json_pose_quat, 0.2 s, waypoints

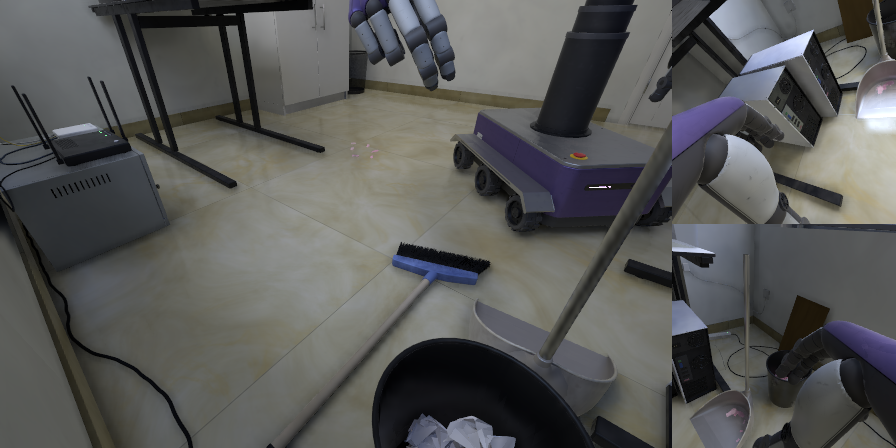R 542 -715 572, 21 46 -86, 97 -21 13, 107, tips 27 10 218, 41 141 219, 11 145 219, -17 70 115, -37 68 105. L 451 -39 477, 0 -1 -100, -100 0 0, 168, tips 26 18 216, 37 -182 218, 7 -183 219, -22 -184 213, -49 -181 180. Camera 1179 -927 656, -83 3 -55, 5 100 -2
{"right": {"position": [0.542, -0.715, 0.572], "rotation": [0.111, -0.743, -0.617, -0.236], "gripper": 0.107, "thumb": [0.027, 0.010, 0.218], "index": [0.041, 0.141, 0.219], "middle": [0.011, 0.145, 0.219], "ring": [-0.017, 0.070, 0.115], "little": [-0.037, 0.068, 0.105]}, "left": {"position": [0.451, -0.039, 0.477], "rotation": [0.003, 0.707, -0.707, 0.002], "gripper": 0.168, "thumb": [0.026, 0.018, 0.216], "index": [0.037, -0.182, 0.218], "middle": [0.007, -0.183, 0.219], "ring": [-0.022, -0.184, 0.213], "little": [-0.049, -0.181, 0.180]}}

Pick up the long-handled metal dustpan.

{"right": {"position": [0.587, -0.727, 0.552], "rotation": [0.121, -0.753, -0.573, -0.299], "gripper": 0.087, "thumb": [0.027, 0.021, 0.218], "index": [0.041, 0.129, 0.219], "middle": [0.011, 0.133, 0.219], "ring": [-0.018, 0.070, 0.115], "little": [-0.036, 0.068, 0.105]}, "left": {"position": [0.451, -0.039, 0.476], "rotation": [0.001, 0.707, -0.707, 0.000]}}
